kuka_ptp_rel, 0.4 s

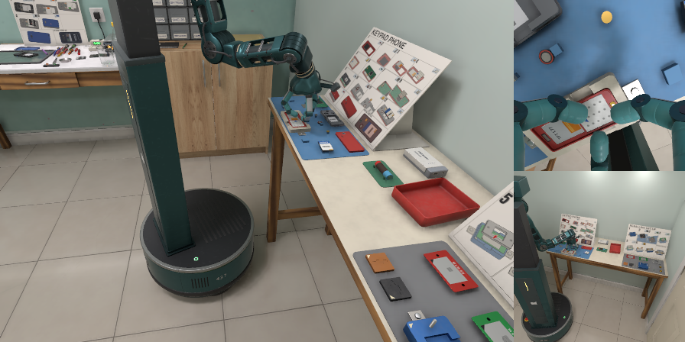R joints 62 8 98 38 -92 113, 309 -290 35, 0 0 -100, -98 -19 0, 26, tips 0 -22 136, 18 11 136, -18 11 136. Torso joints 749. Base. Camera -272 -1011 482, 40 70 -59, 87 -49 2

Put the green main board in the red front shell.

PTP_REL {A1 -15.28, A2 0.33, A3 0.51, A4 -4.82, A5 7.72, A6 12.13}
GRIP(35.1)
